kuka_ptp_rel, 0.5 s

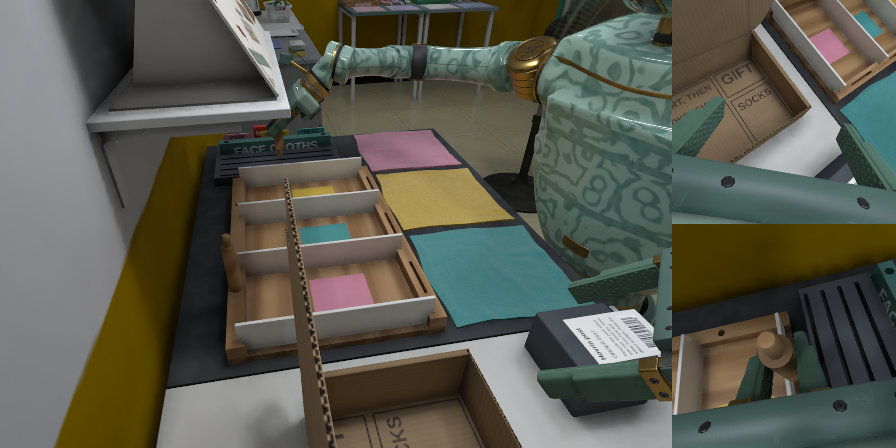R joints 70 76 -46 103 73 -74 64, 628 -493 154, 72 -19 -67, -26 -97 0, 21. L joints 72 40 -11 94 130 -130 21, 601 274 242, 35 -61 -71, -87 -50 0, 110. Torso joints 189. Base. Camera 885 408 522, -34 -75 -57, -91 42 -1

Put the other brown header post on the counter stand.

R: PTP_REL {A1 5.35, A2 -14.53, A3 -1.65, A4 -4.68, A5 -4.64, A6 -10.69, A7 6.33}
R: GRIP(0.0)
